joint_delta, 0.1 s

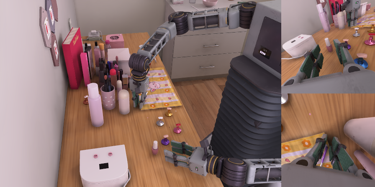R joints 73 41 -84 83 -102 83 -6, 636 -222 742, 0 0 -100, 74 -67 -1, 18. L joints 7 22 -8 98 86 -50 117, 636 142 778, 56 -80 -23, -82 -57 0, 44. Torso joints 231. Camera 970 671 1520, -28 -75 -60, -94 35 1

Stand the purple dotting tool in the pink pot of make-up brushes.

R494499498496496492498500
